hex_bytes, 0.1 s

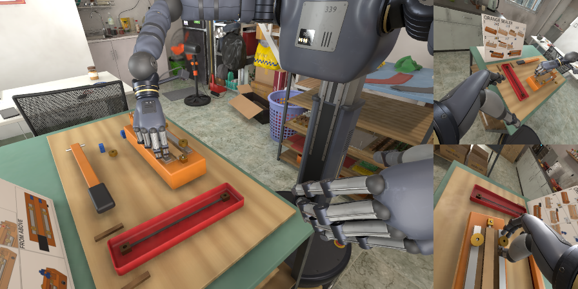R -158 344 519, 0 100 0, 23 1 -97, 28, tips 14 25 124, 24 68 125, 6 68 125, -10 40 66, -22 39 59. L 148 186 213, -19 57 80, 92 -18 34, 96, tips 15 12 123, 21 -106 124, 4 -106 125, -13 -107 122, -28 -104 102. Base. Camera 441, -2 54 84, 100 3 0

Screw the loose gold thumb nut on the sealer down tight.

7F27FC7FD80680164CB6A800800800800800800800800800800800800800800800800800800800800800000800800800800800800800800800800800800800800800800800800
